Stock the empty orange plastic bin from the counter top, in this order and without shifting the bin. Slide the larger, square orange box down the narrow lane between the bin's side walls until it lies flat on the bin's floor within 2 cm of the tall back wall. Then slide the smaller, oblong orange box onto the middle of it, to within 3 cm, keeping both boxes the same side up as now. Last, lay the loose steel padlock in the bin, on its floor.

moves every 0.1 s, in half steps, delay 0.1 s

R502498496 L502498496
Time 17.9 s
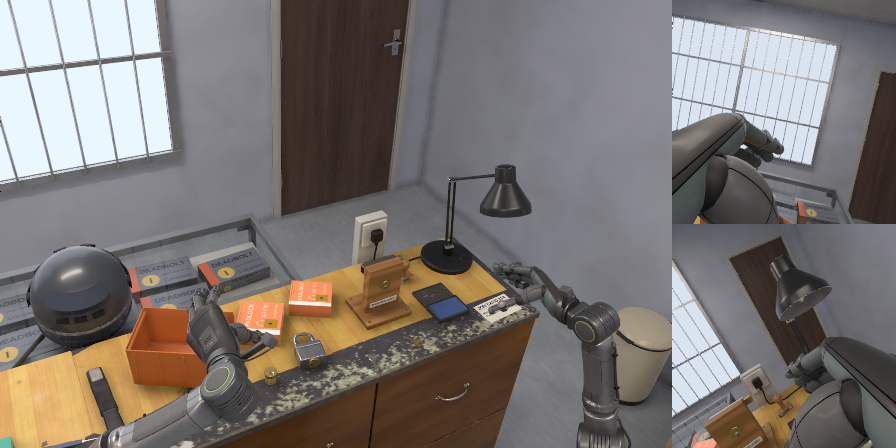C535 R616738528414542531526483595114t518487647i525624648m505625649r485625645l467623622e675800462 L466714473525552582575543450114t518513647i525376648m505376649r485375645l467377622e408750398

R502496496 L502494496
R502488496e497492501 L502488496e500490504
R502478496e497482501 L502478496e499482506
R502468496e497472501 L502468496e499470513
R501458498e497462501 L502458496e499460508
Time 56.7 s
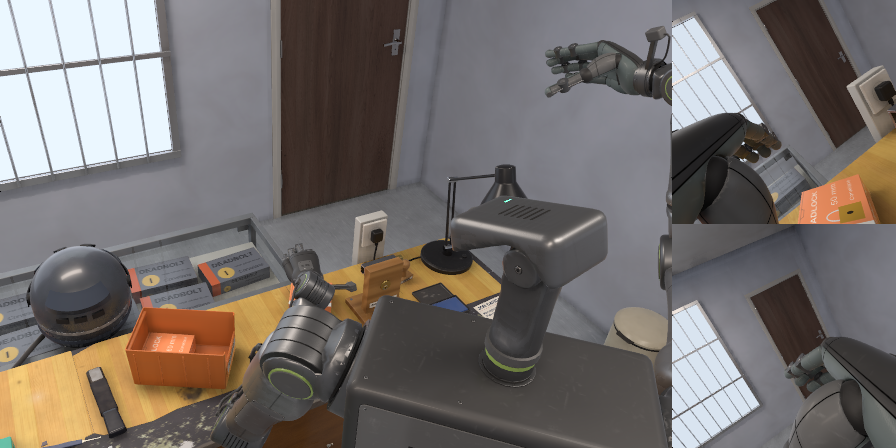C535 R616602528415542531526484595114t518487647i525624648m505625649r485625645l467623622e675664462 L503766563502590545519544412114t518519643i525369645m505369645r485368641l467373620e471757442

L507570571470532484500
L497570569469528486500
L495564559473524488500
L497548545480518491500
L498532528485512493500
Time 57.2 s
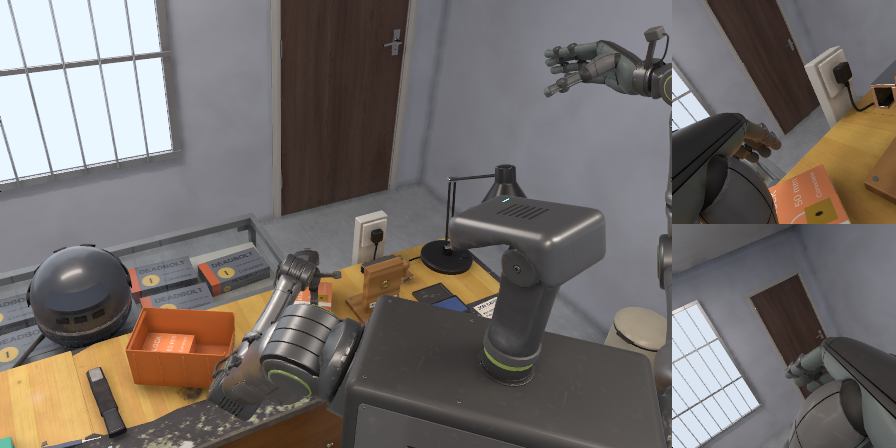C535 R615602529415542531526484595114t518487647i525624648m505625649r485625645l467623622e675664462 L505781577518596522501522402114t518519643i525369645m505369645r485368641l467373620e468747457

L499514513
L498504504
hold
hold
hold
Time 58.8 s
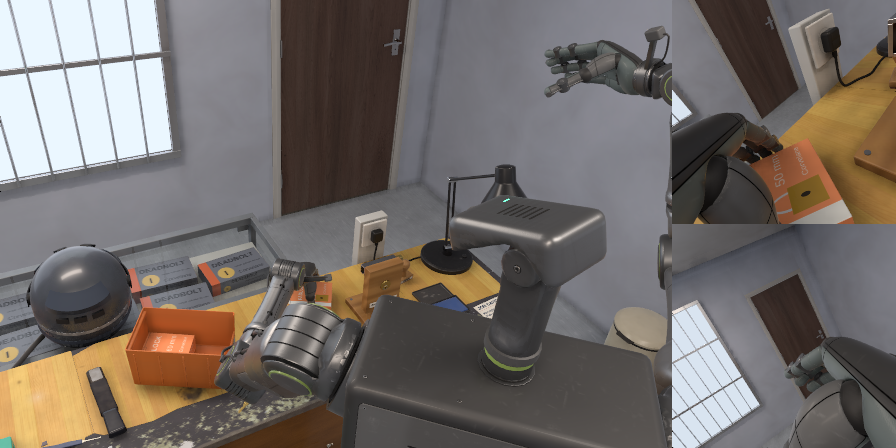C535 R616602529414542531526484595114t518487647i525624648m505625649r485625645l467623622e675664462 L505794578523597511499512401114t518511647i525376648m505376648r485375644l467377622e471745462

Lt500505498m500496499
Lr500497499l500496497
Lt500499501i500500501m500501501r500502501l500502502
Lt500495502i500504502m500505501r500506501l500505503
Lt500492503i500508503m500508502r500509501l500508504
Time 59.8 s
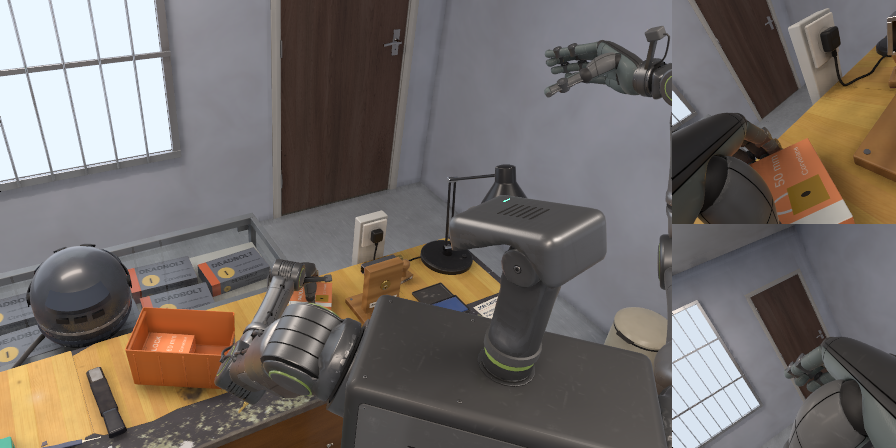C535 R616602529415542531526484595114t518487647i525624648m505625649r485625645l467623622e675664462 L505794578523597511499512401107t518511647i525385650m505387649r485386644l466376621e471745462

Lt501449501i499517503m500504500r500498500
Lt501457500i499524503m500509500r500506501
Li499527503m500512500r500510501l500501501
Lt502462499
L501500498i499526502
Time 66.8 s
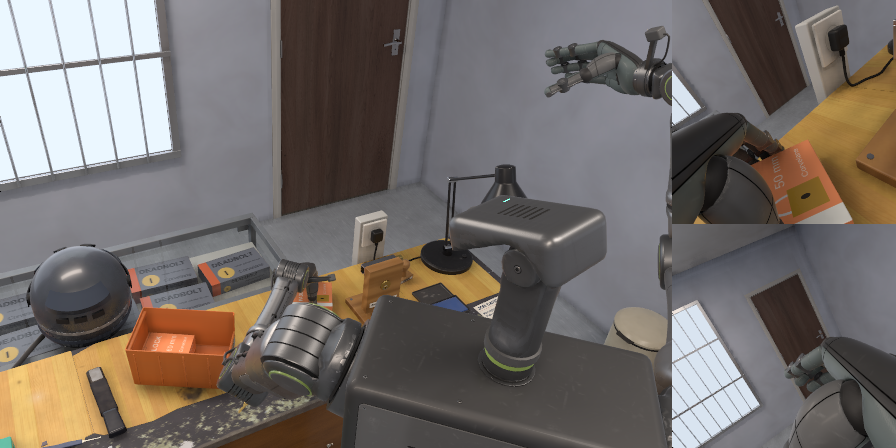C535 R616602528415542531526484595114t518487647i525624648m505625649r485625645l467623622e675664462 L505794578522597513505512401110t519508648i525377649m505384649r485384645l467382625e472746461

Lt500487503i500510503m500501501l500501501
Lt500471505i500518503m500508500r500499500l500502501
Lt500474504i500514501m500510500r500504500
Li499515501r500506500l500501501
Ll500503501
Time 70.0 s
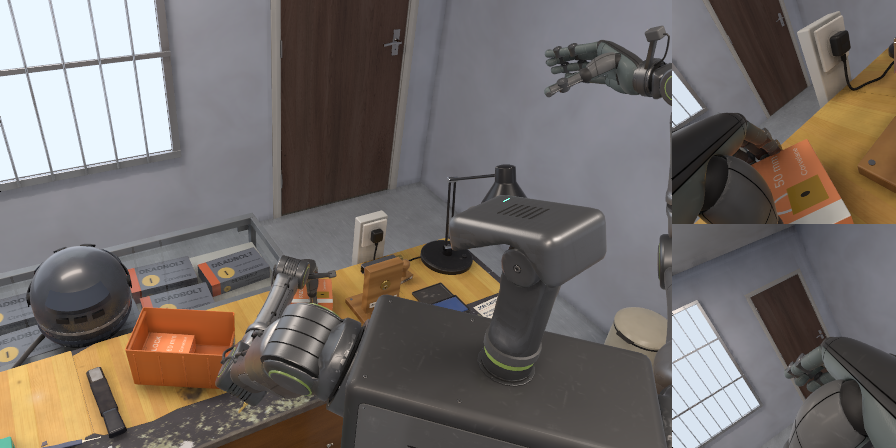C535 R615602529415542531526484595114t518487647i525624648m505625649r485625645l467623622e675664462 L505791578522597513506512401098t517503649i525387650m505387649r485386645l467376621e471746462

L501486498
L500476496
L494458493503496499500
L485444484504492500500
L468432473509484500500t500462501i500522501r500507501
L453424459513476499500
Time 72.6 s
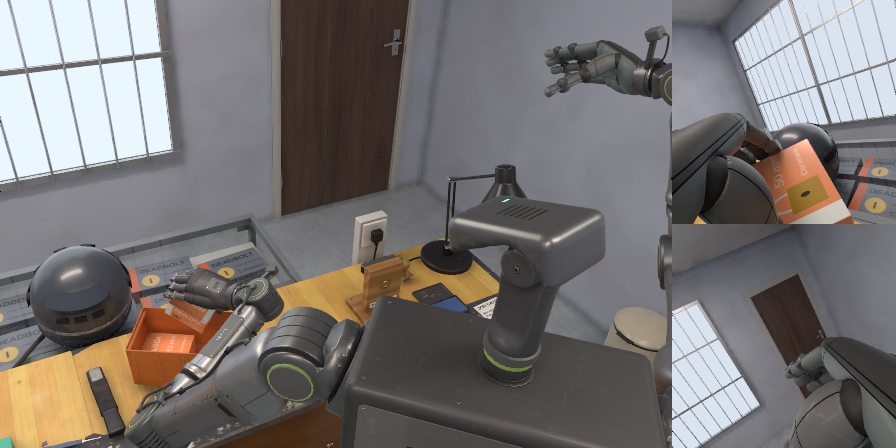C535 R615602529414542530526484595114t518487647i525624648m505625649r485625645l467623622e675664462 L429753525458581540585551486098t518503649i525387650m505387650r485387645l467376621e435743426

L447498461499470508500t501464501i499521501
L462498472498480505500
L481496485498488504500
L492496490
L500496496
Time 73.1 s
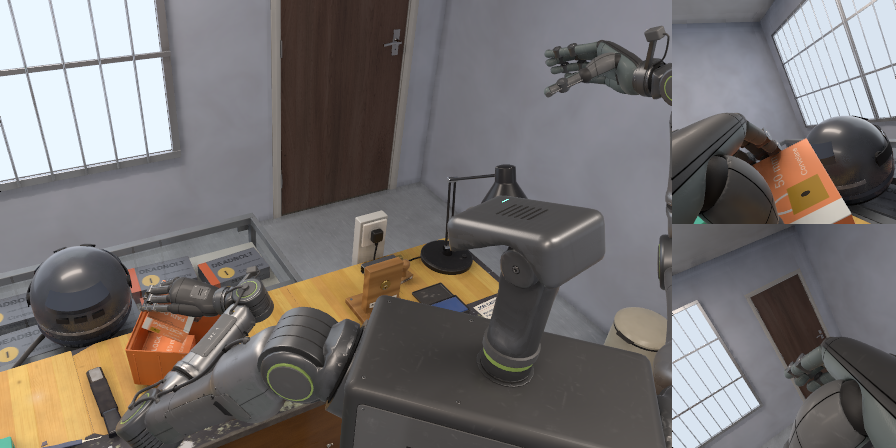C535 R615602529415542531526484595114t518487647i525624648m505625649r485625645l467623622e675664462 L421753520449580532584554499098t519503649i524387650m504388650r485387645l467376621e433741426

hold
hold
L502504496498500499500
L502514495
L502536495499500493500t499464501i500522501m501513500
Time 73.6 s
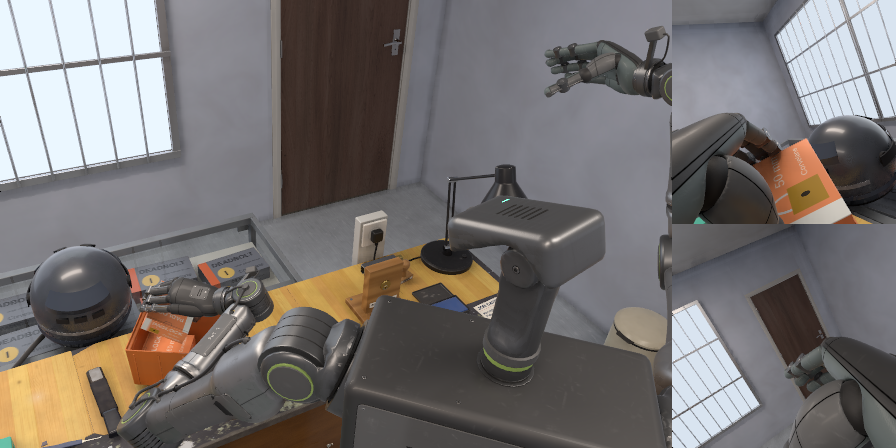C535 R616602529415542531526484595114t518487647i525624648m505625649r485625645l467623622e675664462 L421755520449580531584554498098t519503649i524387650m504388650r485387645l467376621e433742426

L502554495499502488500
L500568496498502479500
L497572497496500474500
L495566498495498467500
L492556499491498461500
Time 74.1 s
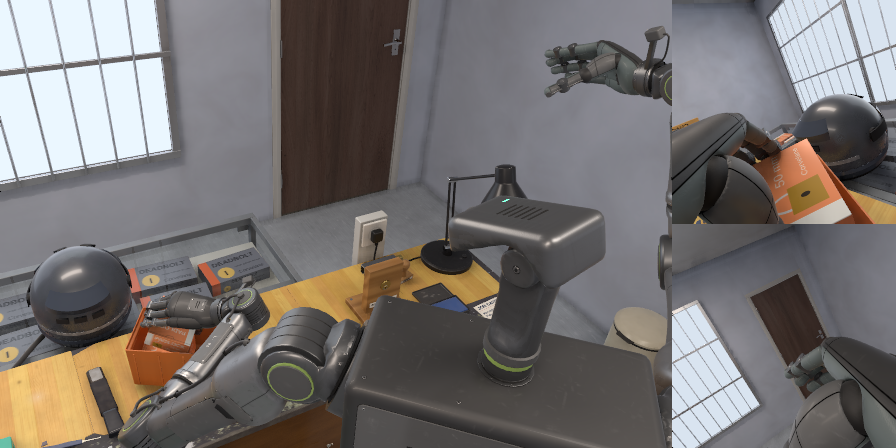C535 R615602529415542531526484595114t518487647i525624648m505625649r485625645l467623622e675664462 L421770519462588530591541497098t519503649i524387650m505388650r485387645l467376621e433743423

L490546498489500460500
L490538498490500463500
L493532497492500470500
L495524498495498478500t498464501
L497516497496500485500
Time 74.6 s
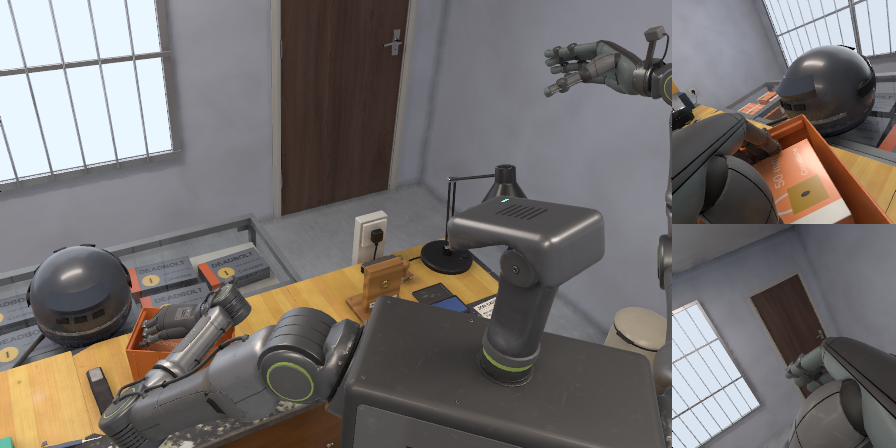C535 R615602529415542531526484595114t518487647i525624648m505625649r485625645l467623622e675664462 L420780519485596524599516496098t519503649i524387650m505388650r485387645l467376621e425735424

L499510497498500490500
hold
hold
hold
hold
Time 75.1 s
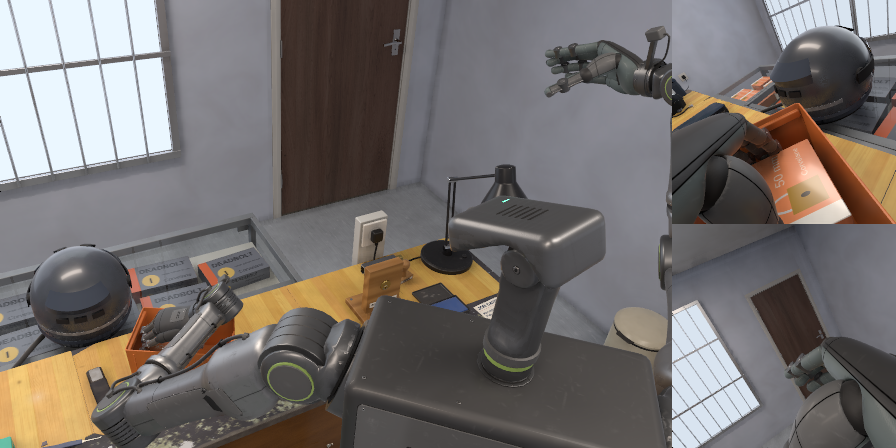C535 R616602528414542531526484595114t518487647i525624648m505625649r485625645l467623622e675664462 L420781519490597523599511496098t518503649i525387650m505388650r485387645l467376621e424733424

L501500498t499482502i500511501m500507500r500503500
Lt500499500i500500501m500501500r500500501
Lt500501500i500499500m500499500r500499500l500499500
Ll500499499
Lt500499501i500501500m500499500r500499500l500499499
L502500496t500499500i500500501r500499500l500498498
Lt500501500i500496500m500495500r500495500l500494496
Lt500505498i500492499m500488499r500490499l500491494
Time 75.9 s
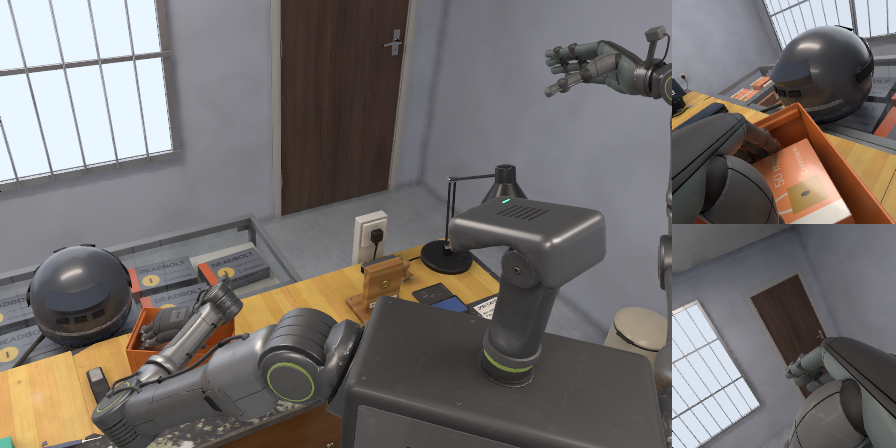C535 R616602528414542531526484595114t518487647i525624648m505625649r485625645l467623622e675664462 L420781519490597523599511496112t519512647i525380649m505383650r485383645l467373619e424733424

Lt499507497i500492498m500486498r500488498l500494496
Lt499508496i500492498m500493499r500493498
Lt500503498i500498499
Lt500498501m500502500l500501501
Li500501500l500502502
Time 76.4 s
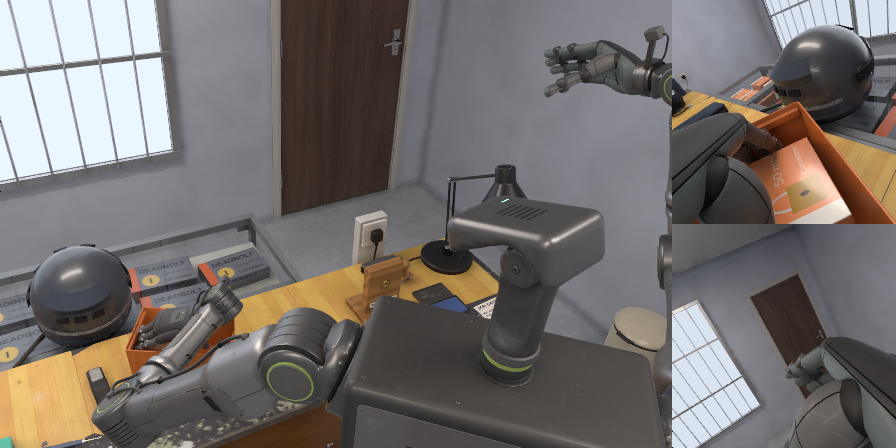C535 R615602529415542530526484595114t518487647i525624648m505625649r485625645l467623622e675664462 L419782519489597523599512496114t518518644i525375648m505372648r485373643l467367615e424733424

Li500497499
Ll500503502
Li500496498l500503502
Li500499499l499503502
hold
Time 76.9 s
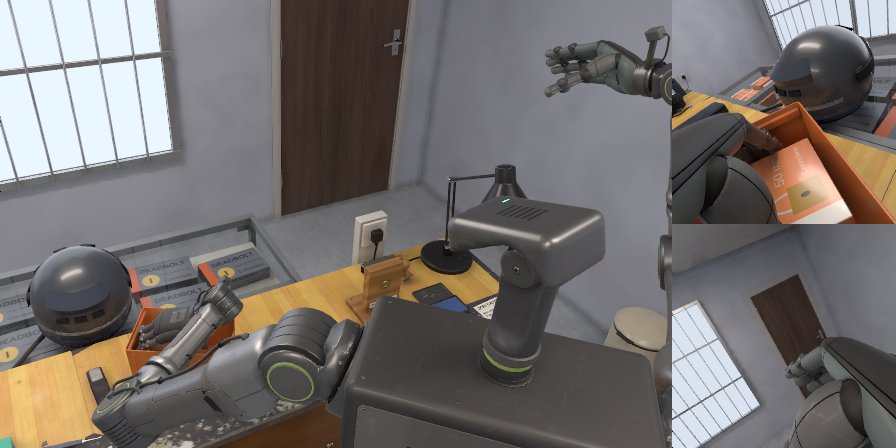C535 R616602529414542531526484595114t518487647i525624648m505625649r485625645l467623622e675664462 L420782519489597523599512496114t518515646i525375648m505373648r485373643l467371618e424733424

L502496496498498504500l500502502
L504492495499498508500i501496498l500503502
L508486493499496517500i501495498
L511480490498494528500i501494497
L513476486497490536500i500495498
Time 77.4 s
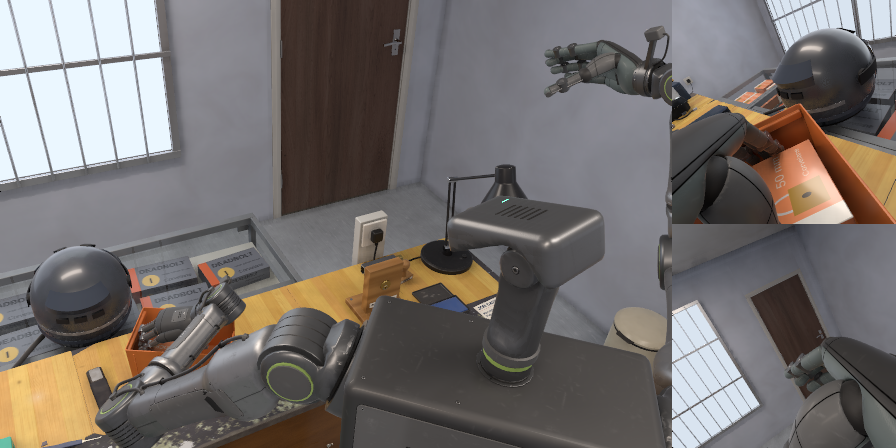C535 R615602529415542530526484595114t518487647i525624648m505625649r485625645l467623622e675664462 L420780519481596522598520498114t518515646i525377649m505373648r485373643l467377623e428737425

L514474484497488540500i500497499
L507474485497490540500
L497476488497492536500
L486480492499494530500
L479482493501494527500
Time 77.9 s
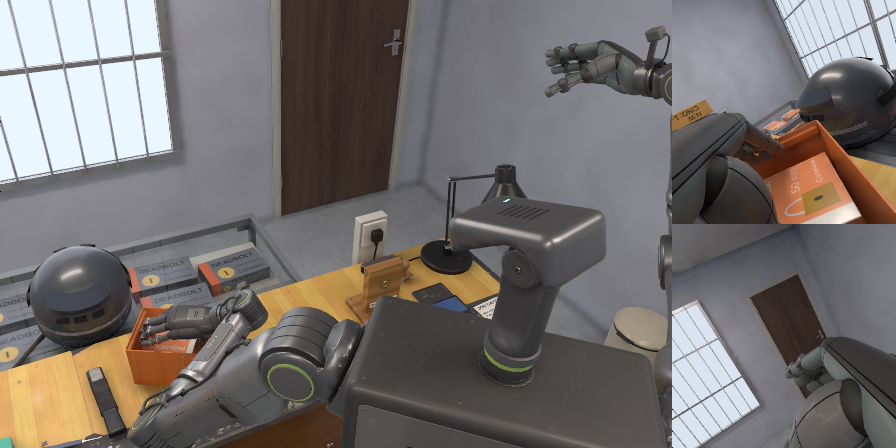C535 R616602529414542530526484595114t518487647i525624648m505625649r485625645l467623622e675664462 L419775516455588517589545503114t518516646i525376648m505373648r485373643l467378623e439747426

L476486494503494523500
L476486494501496522500
L480488495501498518500t500498501
L485490495501498513500
L493488497502500510500t500497501
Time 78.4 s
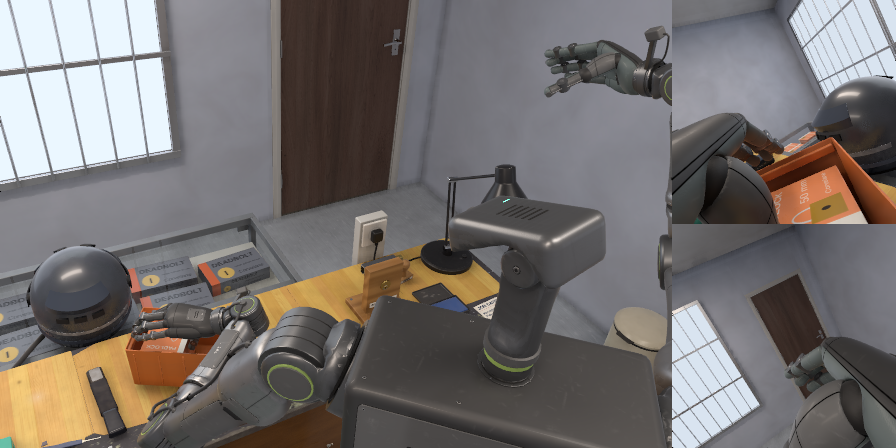C535 R615602529414542530526484595114t518487647i525624648m505625649r485625645l467623622e675664462 L414772516442580516581558506114t518517646i525376648m505373648r485373643l467378623e442748425

L501486498502504505500
L514476502502512501500t501497501
L527460503503524499500
L540444505503532497500
L548434506503538497500t500501500
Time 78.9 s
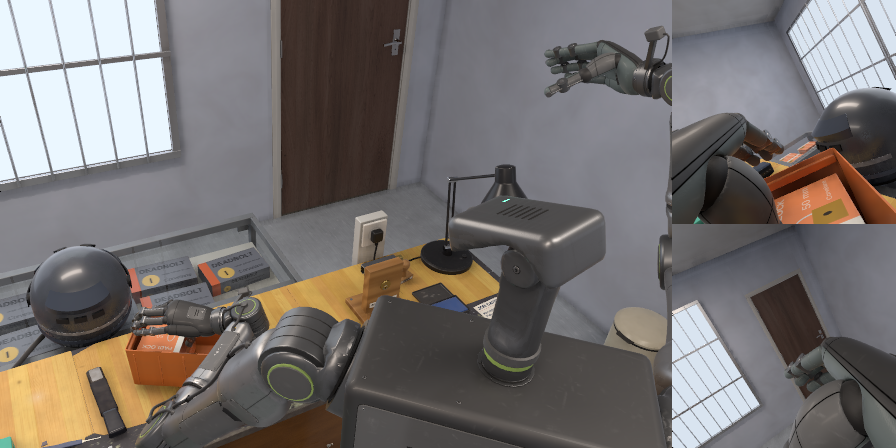C535 R615602529414542530526484595114t518487647i525624648m505625649r485625645l467623622e675664462 L417766517443579524581559498114t518513647i525376648m505373648r485373643l467378623e439748422

L545438507503536497500
L534450507503530497500
L521470503503520497500
L511484500503510499500
hold
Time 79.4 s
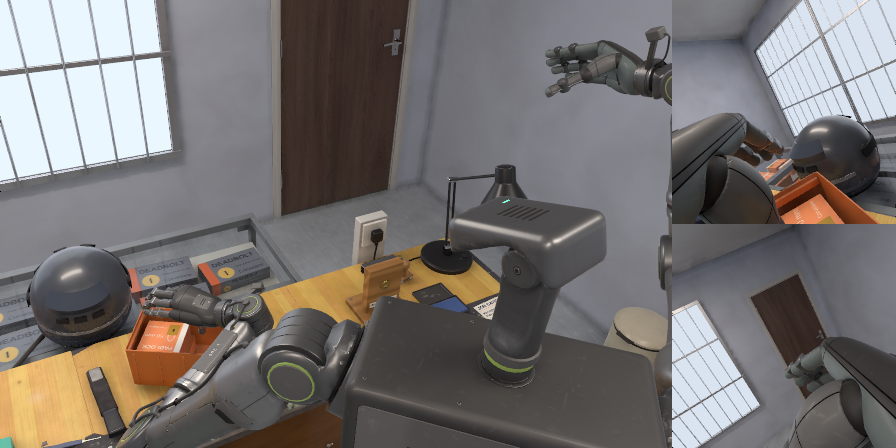C535 R616602529414542531526484595114t518487647i525624648m505625649r485625645l467623622e675664462 L424757519451579536580558483114t518515646i525376648m505373648r485373643l467378623e434744418

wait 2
Ll499497498
Li499498499m500508500r500502501
Li497499499m500539493r500526501l500507503
Lt500499500i495500499m501566469r501563484l503541504
Li494499499m502560449r503571454l507571480
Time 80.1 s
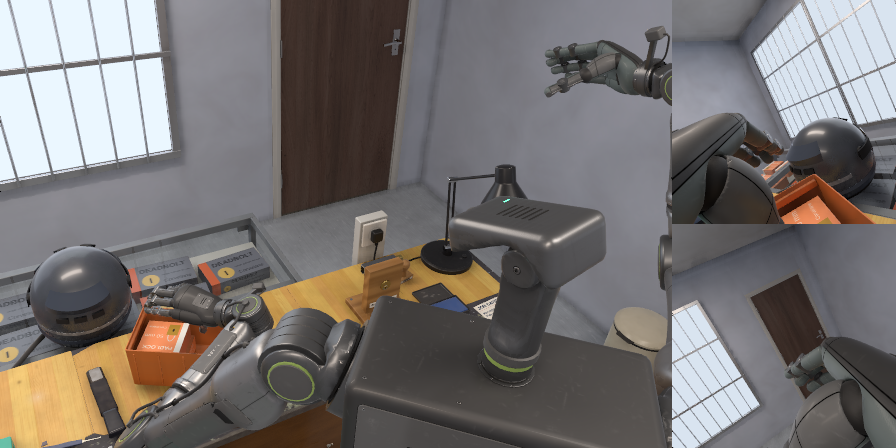C535 R616602529414542531526484595114t518487647i525624648m505625649r485625645l467623622e675664462 L424757519451579536580558483108t518514646i523378649m504400645r485390645l468384626e434744418

Lm503533454r503549441l507563449
Lr502518457l503531449
Lm500503492r501503482l502504468
Lm500501494
Lr500500497l501499495
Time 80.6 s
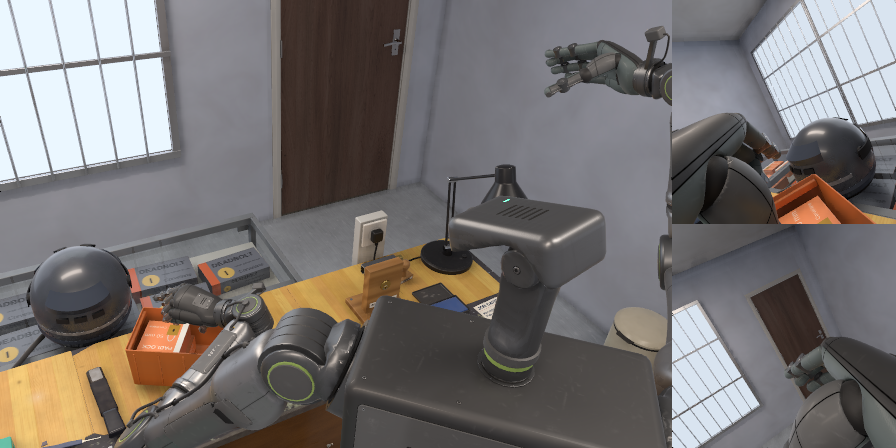C535 R616602529414542531526484595114t518487647i525624648m505625649r485625645l467623622e675664462 L424757519451579536580558483082t518513646i518379649m507448593r488453583l475454574e434744418

L505496498t500491501i500503500r500499495l500500498
L512498499496504498500t500488501i500506500
L526500501492508499500t500486501i500508500
L548504502486514498500t500489500i500508499
L568506504481518498500i500508499
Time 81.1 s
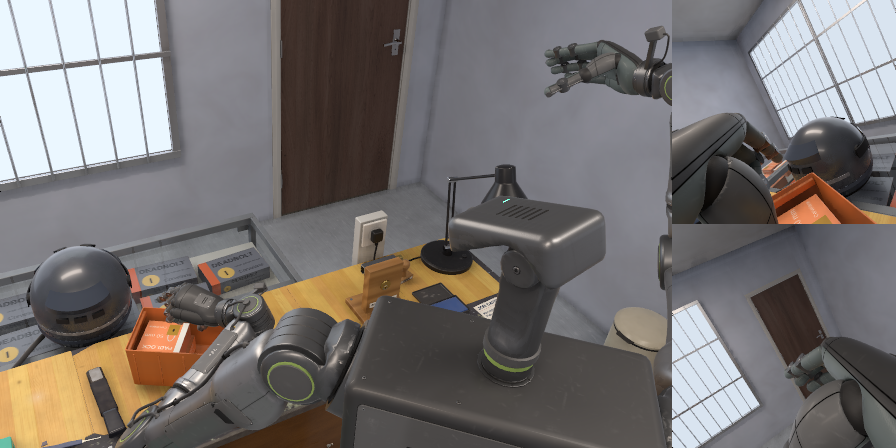C535 R615602529415542531526484595114t518487647i525624648m505625649r485625645l467623622e675664462 L427758519452580535580557479064t518500648i518388650m507448589r488452579l475454571e435746419

L587510506475524497500t500494500i500504500
L600512508471528496500i500504500
L608514509468530494500t500493500i500504500m500500499
L610514508468530494500t500499500i500501500
L612514509468530494500i500501500
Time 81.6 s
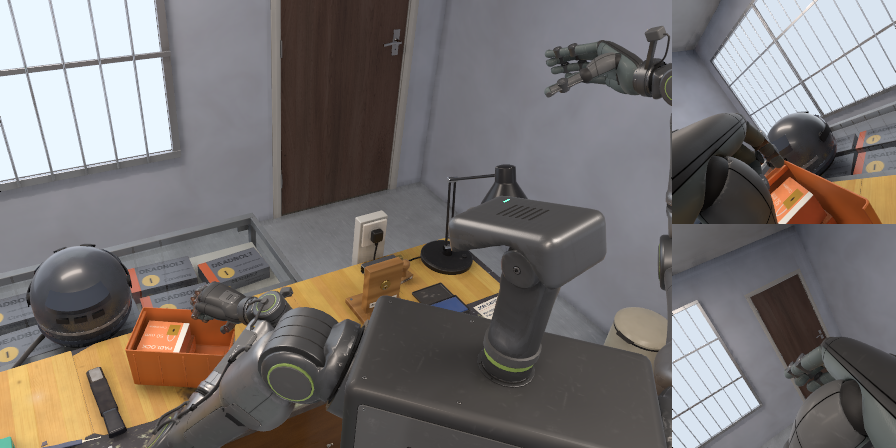C535 R616602529415542531526484595114t518487647i525624648m505625649r485625645l467623622e675664462 L446761521460588526575548454050t518490648i518397649m507448588r488452579l475454571e449754423

L610514508468530494500
L610514510468530494500m500500501
L610514510468532494500
L610518510468532494500
L608524509469530495500
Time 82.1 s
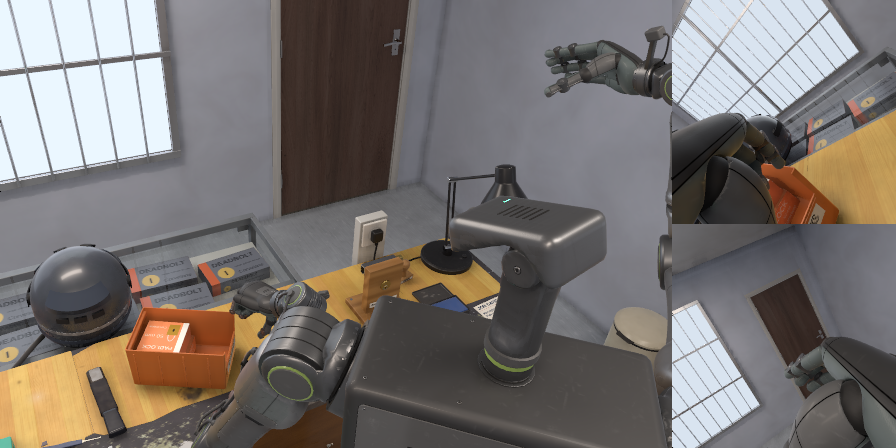C535 R616602529415542531526484595114t518487647i525624648m505625649r485625645l467623622e675664462 L470765523468594512563531428052t519492648i518397649m507448589r488452579l475454571e468761430

L603536509469528495500
L600546508471526496500
L595558508471526496500
L587562506476524496500
L576560506478522495500
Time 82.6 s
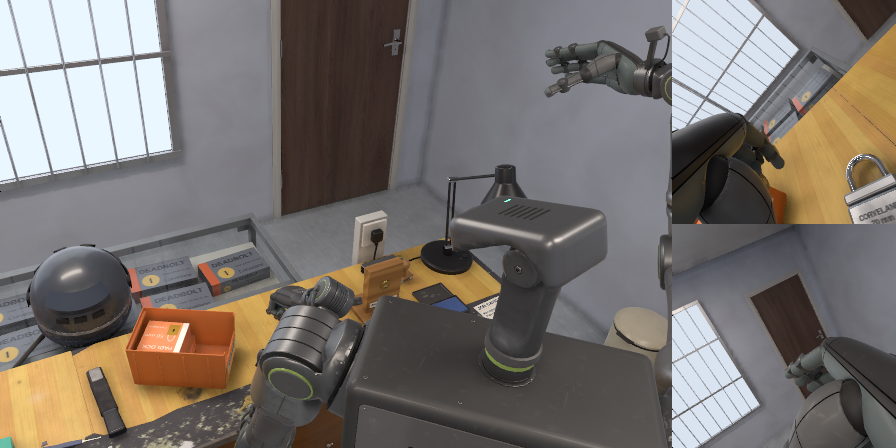C535 R616602529414542531526484595114t518487647i525624648m505625649r485625645l467623622e675664462 L494776525471596495545509411052t519492648i518397649m507448589r488452579l475454571e488764434

L562552504482518496500
L545538503488512497500
L530524501493508497500
hold
hold
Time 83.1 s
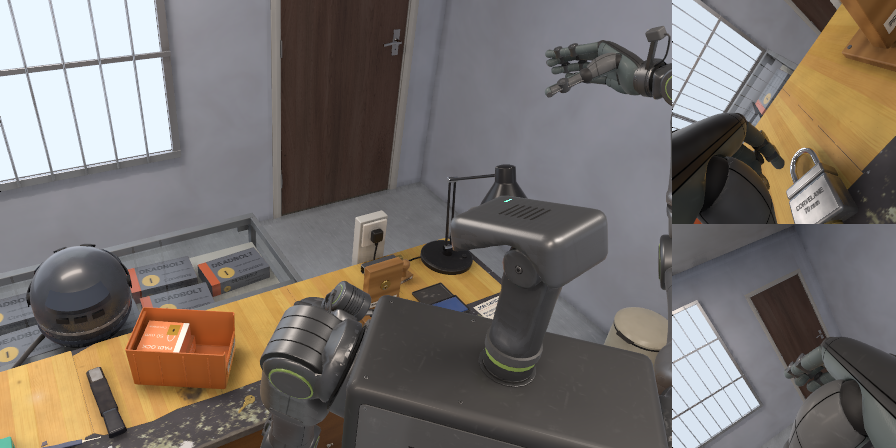C535 R616602529414542531526484595114t518487647i525624648m505625649r485625645l467623622e675664462 L504784526472595489537500407052t519492648i518397649m507448589r488452579l475454571e496765434

hold
hold
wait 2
L498498499
hold
hold
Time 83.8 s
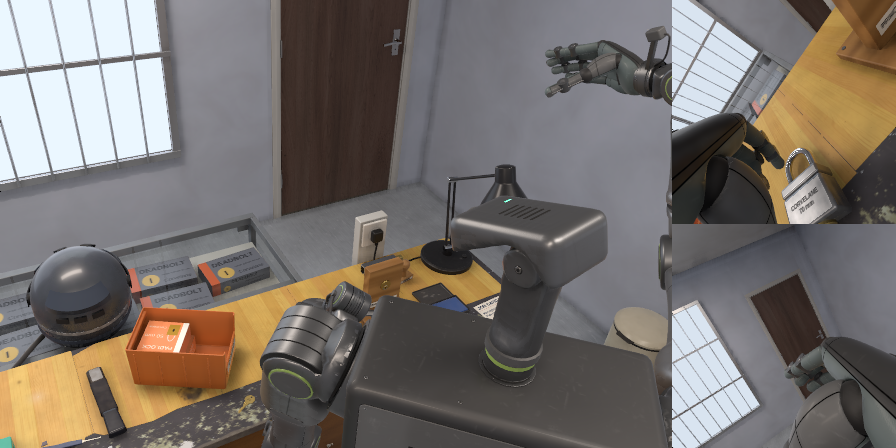C535 R616602528414542531526484595114t518487647i525624648m505625649r485625645l467623622e675664462 L504784526473596489537499407052t519492648i518397649m507448589r488452579l475454571e495765434

hold
L501502498497500503500
L502510501490500507500
L504522502483500508500
L504532502481500507500
L503538499487502505500
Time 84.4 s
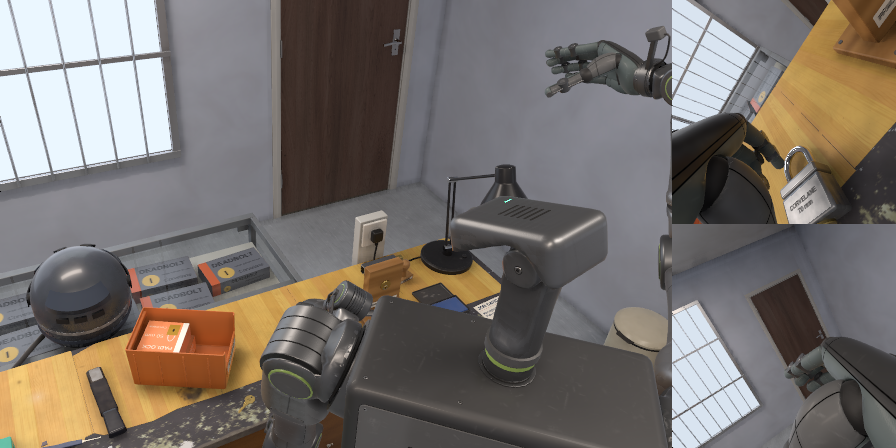C535 R616602528414542531526484595114t518487647i525624648m505625649r485625645l467623622e675664462 L504787526470594483537495407052t519492648i518397649m507448589r488452579l475454571e497764437

L501538498
L500532496
L499522497500500500500
L499512497
L501504498
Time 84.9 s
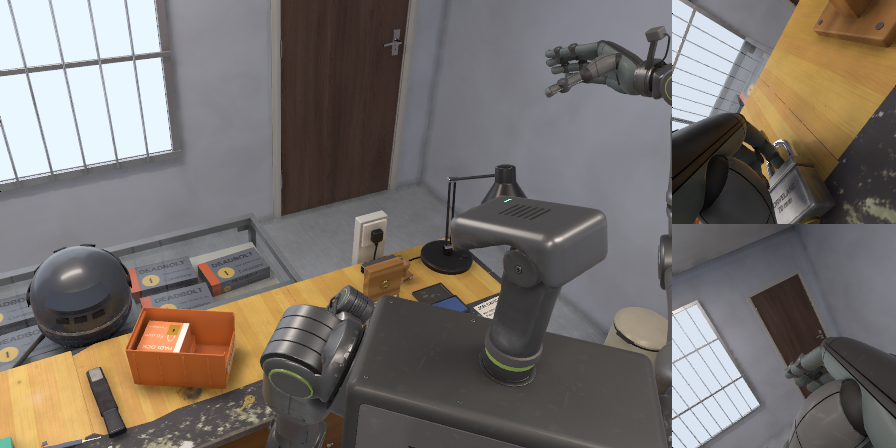C535 R616602528414542531526483595114t518487647i525624648m505625649r485625645l467623622e675664462 L504794526468592478536491407052t519492648i518397649m507448589r488452579l475454571e498764436

hold
hold
hold
Lt500497500i500502500
Lt500494500i500505500
Lt500490500i500509500
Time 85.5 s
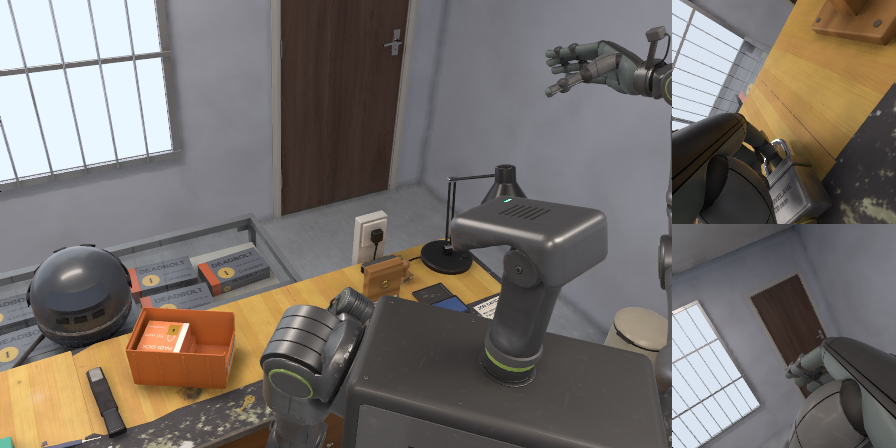C535 R616602528414542531526484595114t518487647i525624648m505625649r485625645l467623622e675664462 L504795526468592479536491407046t519488648i518400649m507448589r488452579l475454571e498764436

Lt499489500i499510500
Lt499500500i500511500
Lt500496500i501503500m500500499
Lt501481498i502517498m500500497r500500497l500499498
Lt502464493i503531493m501500496r500500496l501500497
Lt503457489i504538489m501500496l501499497
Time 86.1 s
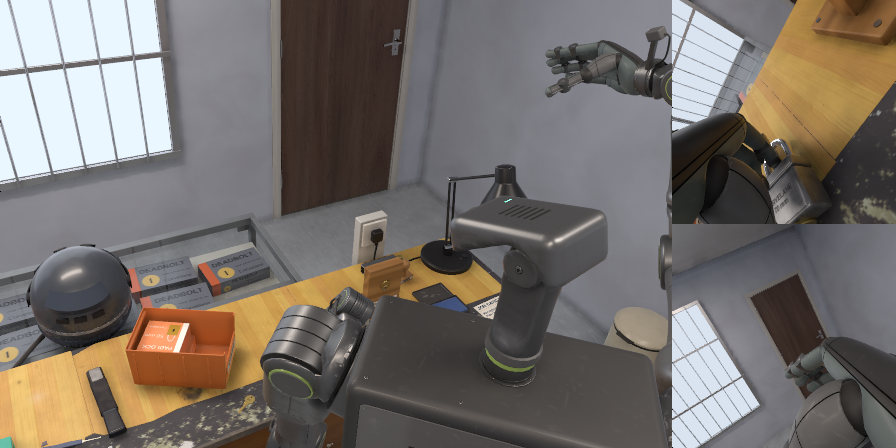C535 R616602529414542531526484595114t518487647i525624648m505625649r485625645l467623622e675664462 L504795526468592479536491407039t518485648i518408649m507448587r488452577l474453570e498764436

Lm500500496r500500496l501499497
Lt503456488i505541487m500500496l501499497
Lm500500496r500500497l500499497
Lm500500496r500499497l500500497
hold
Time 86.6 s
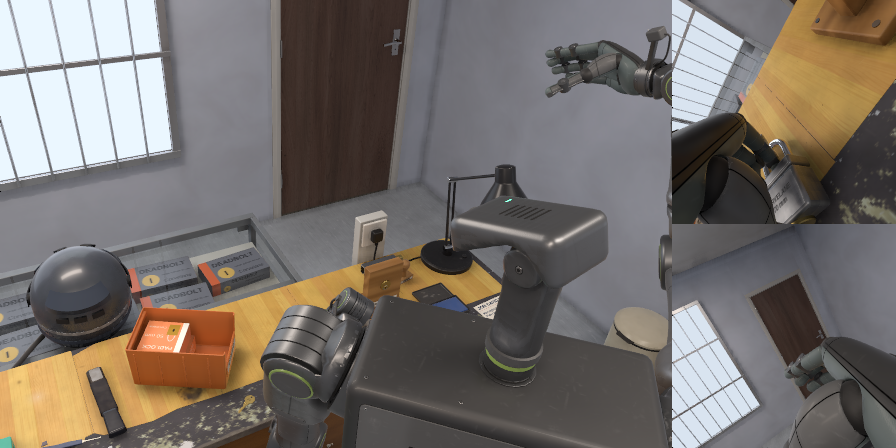C535 R616602529414542531526484595114t518487647i525624648m505625649r485625645l467623622e675664462 L504795526468592478536491407037t518483648i516408649m508448580r488452571l475452564e498764436

Lt503458489i507539489m500500496r500499497l500499497
Lt503459489i507538489r500499497
Lt502461490i506537490m500499497l500499498
Lr499499498l500499499
Lt502459490i504538489m500498499r499498499
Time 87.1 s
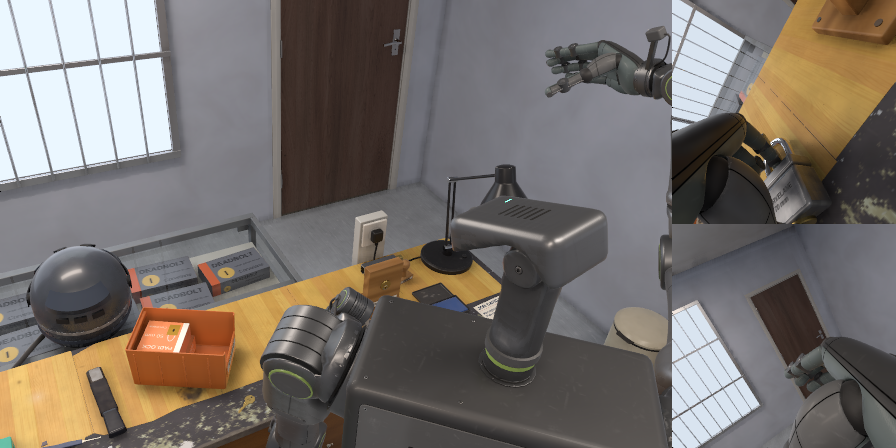C535 R616602528414542531526484595114t518487647i525624648m505625649r485625645l467623622e675664462 L504795526468592479536491407038t518483648i518408649m508447575r488450567l474450561e498764436

L501494498r499498499
L499492497
L500488500
L501484498
L501480498
L501478498
